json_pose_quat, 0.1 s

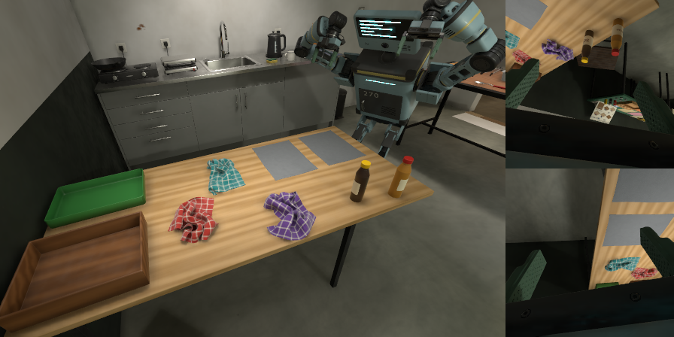R 448 -243 357, 42 -7 -91, 18 98 0, 110. L 508 202 455, 61 5 -79, -8 100 -1, 110. Base. Camera 1726 458 681, -57 -57 -59, -68 73 -4
{"right": {"position": [0.448, -0.243, 0.357], "rotation": [0.216, 0.089, 0.972, -0.018], "gripper": 0.110}, "left": {"position": [0.508, 0.202, 0.455], "rotation": [0.324, -0.041, 0.945, 0.011], "gripper": 0.110}, "base": [0.000, 0.000, 0.000]}

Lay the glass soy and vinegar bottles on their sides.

{"right": {"position": [0.448, -0.243, 0.356]}, "left": {"position": [0.509, 0.202, 0.455], "rotation": [0.324, -0.041, 0.945, 0.012]}, "base": [0.002, -0.019, 0.029]}
